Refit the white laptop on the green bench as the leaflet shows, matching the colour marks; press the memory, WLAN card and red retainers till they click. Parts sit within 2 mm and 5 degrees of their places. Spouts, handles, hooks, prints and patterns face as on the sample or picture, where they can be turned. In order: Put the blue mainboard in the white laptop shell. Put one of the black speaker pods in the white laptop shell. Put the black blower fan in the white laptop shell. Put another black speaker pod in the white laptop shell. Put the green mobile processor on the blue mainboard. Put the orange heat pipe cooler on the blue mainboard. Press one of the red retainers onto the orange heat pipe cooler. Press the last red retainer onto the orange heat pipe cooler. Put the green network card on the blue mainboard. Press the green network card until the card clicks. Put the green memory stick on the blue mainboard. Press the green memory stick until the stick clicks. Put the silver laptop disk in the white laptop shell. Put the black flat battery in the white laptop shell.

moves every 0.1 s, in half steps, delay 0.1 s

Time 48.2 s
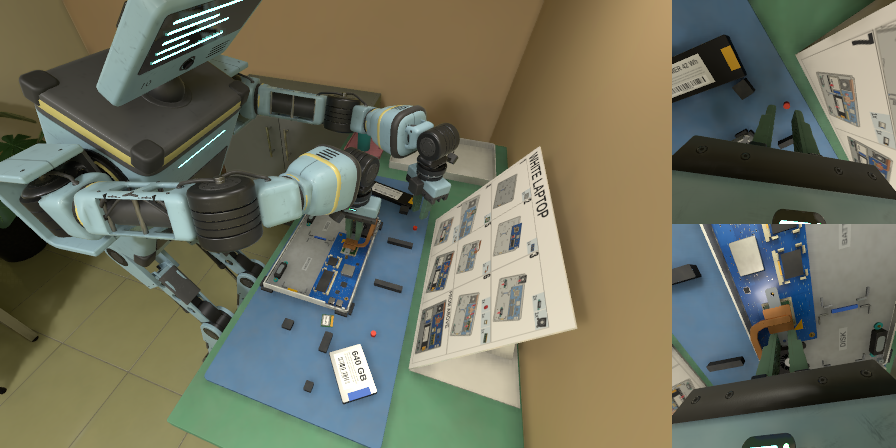C545 R511655392499600500406500533013e458583337 L557648408500600500543500410024e504604463

R500510500
R500510500
R500512500
R500508500
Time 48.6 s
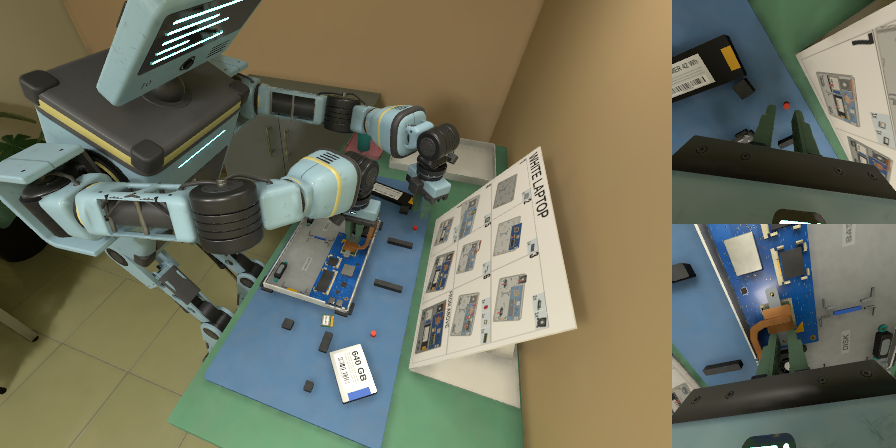C545 R511657392499600500406500533013e458584338 L557648408500600500543500410024e504604463

hold
hold
R500500500500500500510
R500500500500500500505
hold
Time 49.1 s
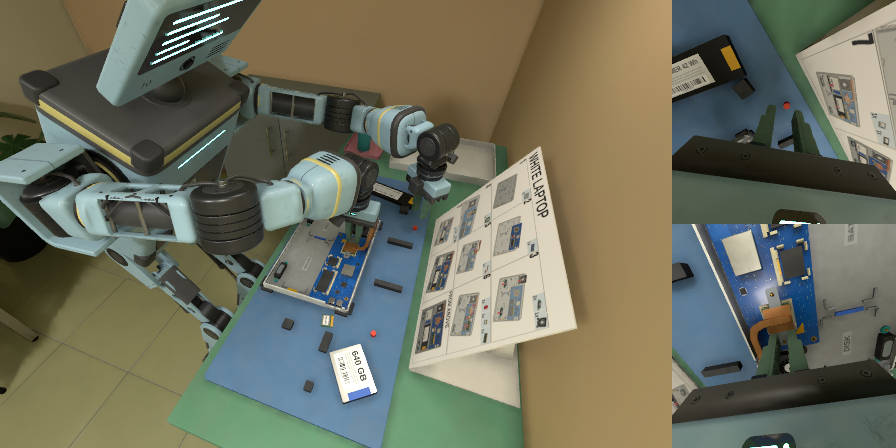C545 R511658392500600500406500533018e459585338 L557648408500600500543500410024e504604463

hold
R500494500
R500486500
R500474494
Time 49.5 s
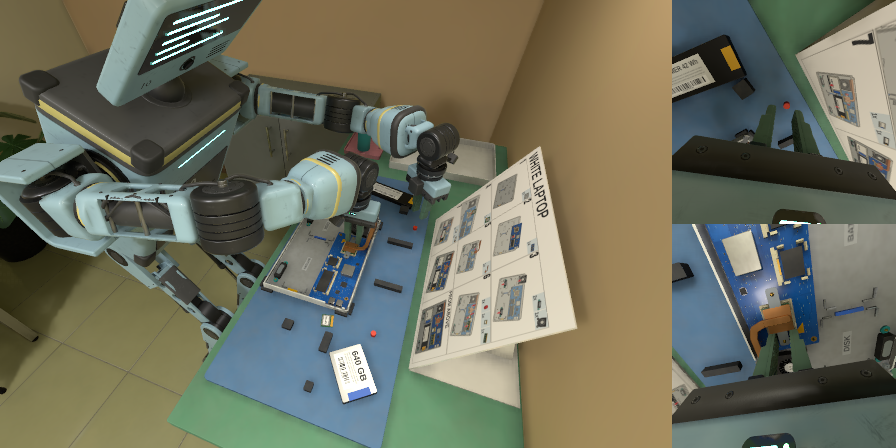C545 R511657392500600500406500533018e458584338 L557648408500600500543500410024e504604463

R503466484498502501500
R505470462500508500500 L498506494
R508484435501514502500 L495516487
R512494410501516502506 L495524485e497504492
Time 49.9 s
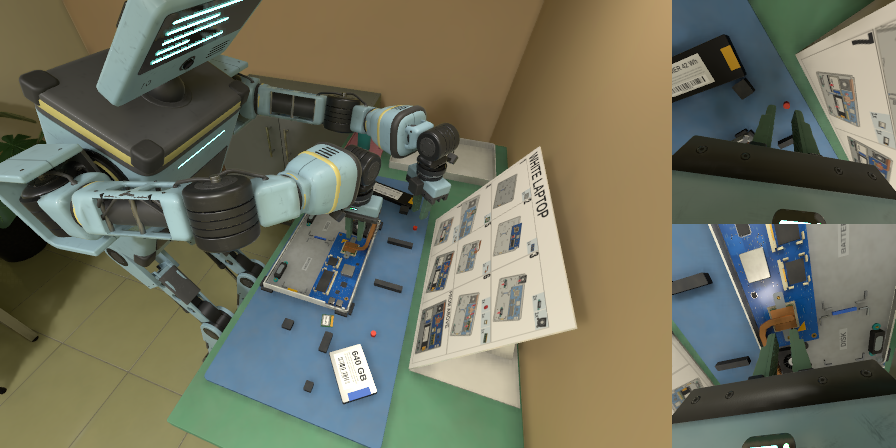C545 R511652388500600499407500536018e457581335 L557649408500600500543500410024e504604463

R513498397500518500500 L497524491
R513500391499520498500 L499518498
R514502393500522500500
R513500397500520500500
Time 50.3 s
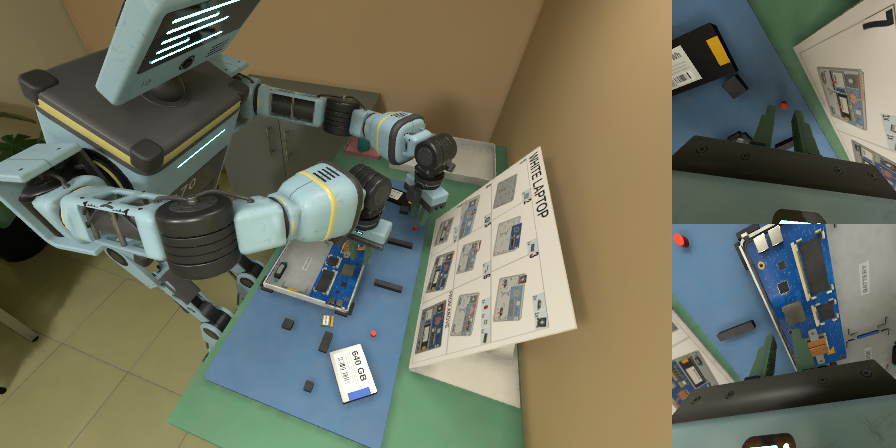C545 R514651367499600500412500548024e452581323 L556653406500600500543500410024e503606462

R512500404500518500500
R511500413500516500500
R510500422500514500500 L500500500
R509500431500514500500
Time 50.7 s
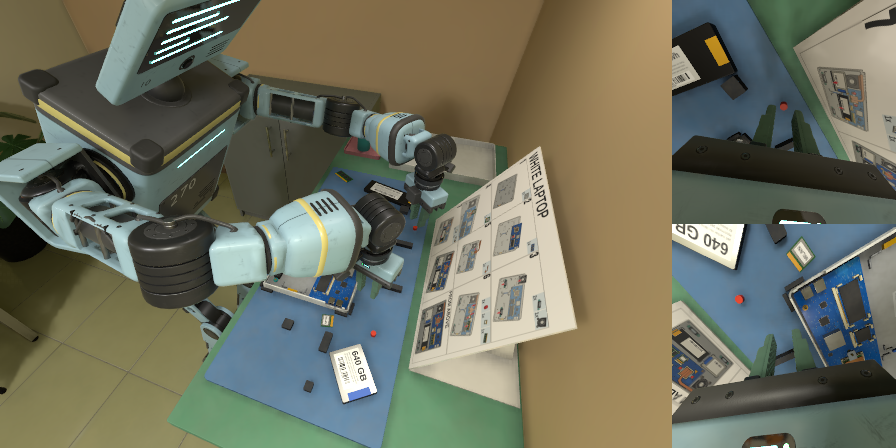C545 R517651346499600500420499560024e448582314 L556653406500600500543500410024e503606462

R507500438500512500500
R506504447500510500500
R506508457499508498500
R505512473497506499500
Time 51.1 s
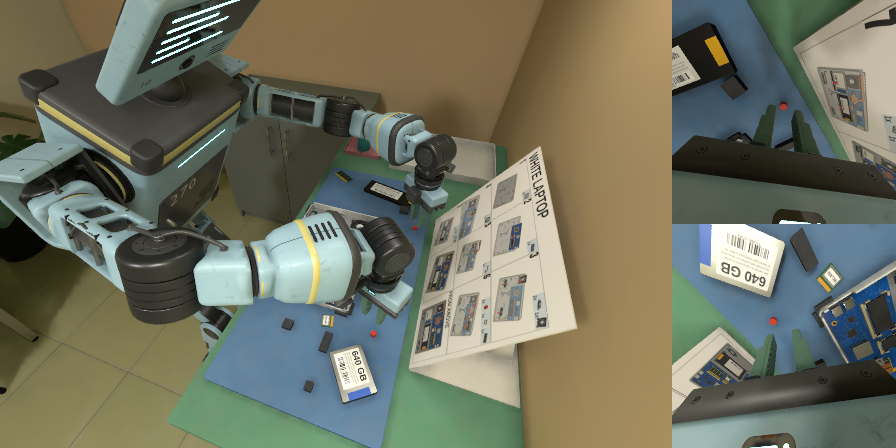C545 R519651332499600501426499567024e445584310 L556654406500600500543500410024e503606462

R502518489
R500516500500500500500
R500508500
hold
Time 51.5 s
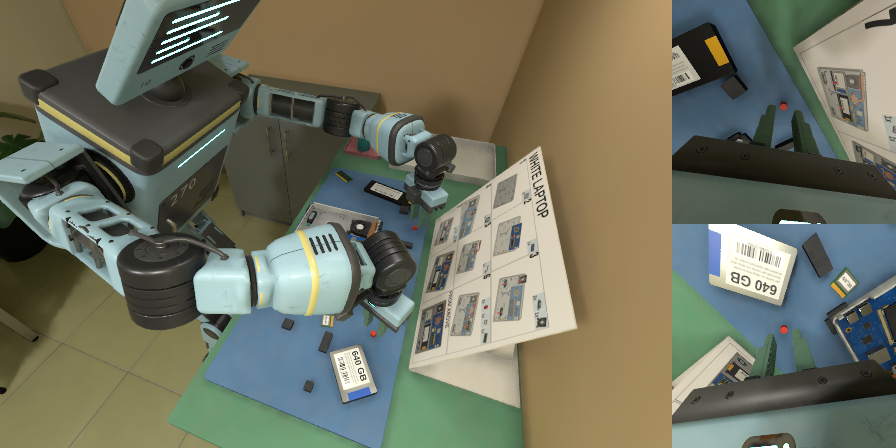C545 R519654328500600500427500569024e445586310 L556654406500600500543500410024e503606462

hold
hold
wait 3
L500512500
L500522500499500498500
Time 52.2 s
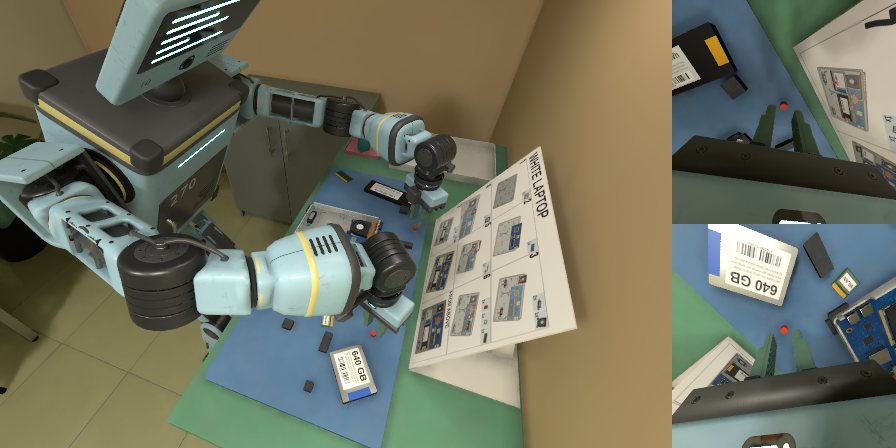C545 R519654328500600500427500569024e445586310 L556654406500600500543500410024e503606462

L500526500
L500522500
L500518500
L500512500
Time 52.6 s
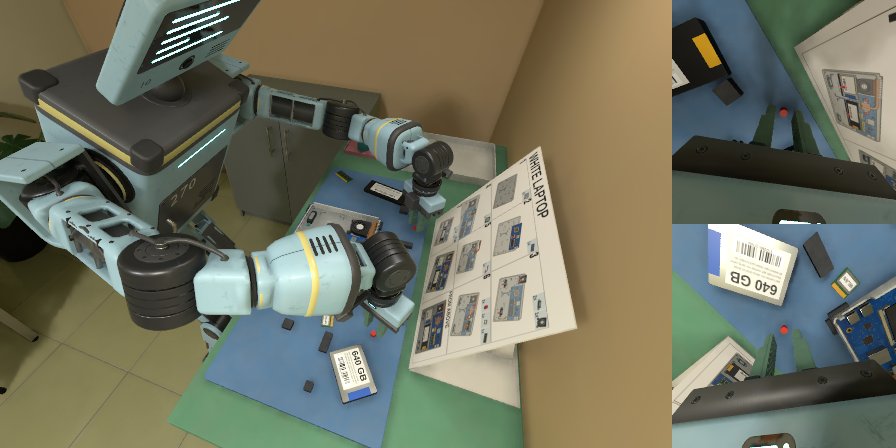C545 R519654328500600500427500569024e445586310 L556659406501600500543499410024e503609462

L500506500
hold
L500500500500500500476
hold
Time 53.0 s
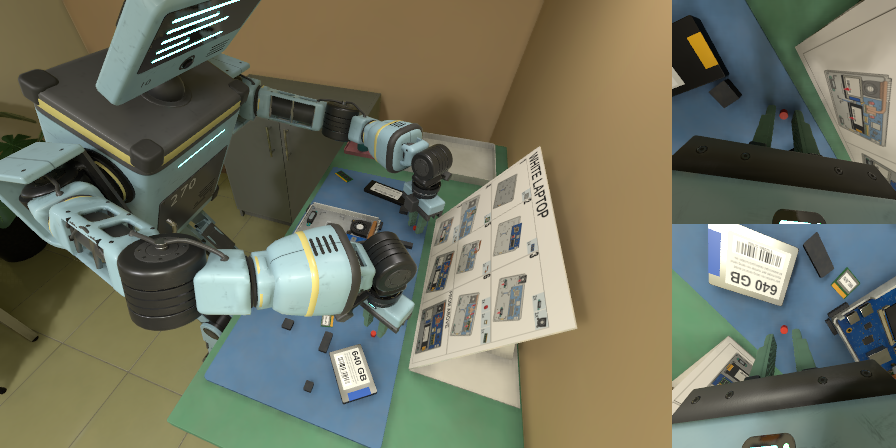C545 R519654328500600500427500569024e445586310 L556660406501600500543499410024e503609462

hold
hold
hold
hold
L500488500
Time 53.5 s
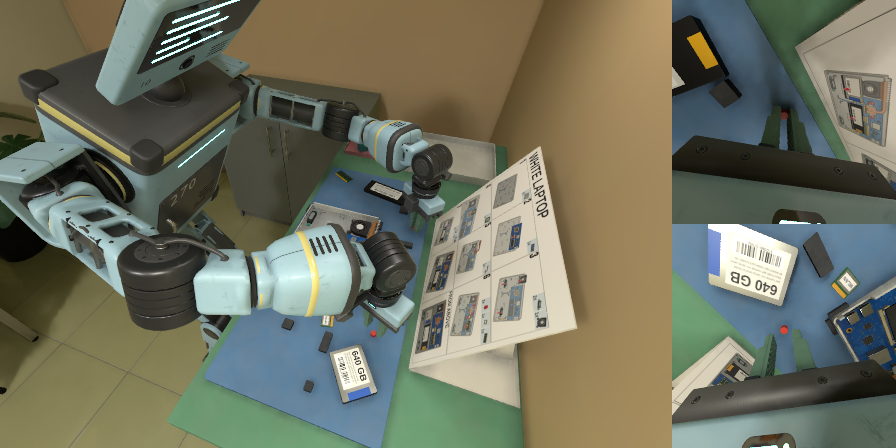C545 R519654328500600500427500569024e445586310 L556660406501600500543499410011e503609462

L497476499
L490462497
L476458494
L447466483
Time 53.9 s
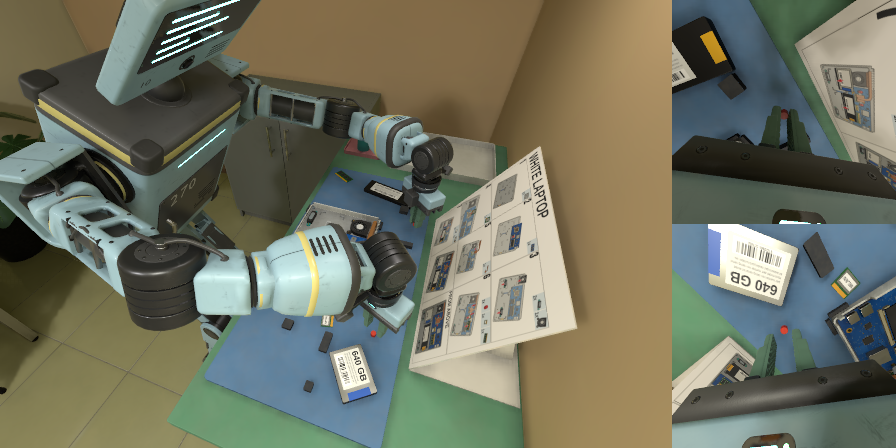C545 R519654328500600500427500569024e445586310 L554654405501600499543499410011e503608463

L418482475
L402494470e501514525
L400496471
L407496472
